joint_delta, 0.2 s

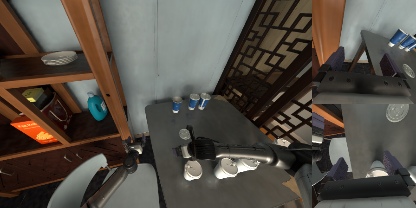R joints 63 61 -81 132 47 -72 -106, 440 -228 956, 44 13 -89, 4 -99 -13, 94. L joints 33 15 -61 80 132 34 102, 630 13 853, 94 -31 -12, -27 -93 24, 94. Torso joints 367. Base. Camera 240 -21 1522, 71 -19 -68, -26 -97 0

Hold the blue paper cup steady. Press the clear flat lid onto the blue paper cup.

R502499501496503501496500 L504497501495500497501500 B505500493
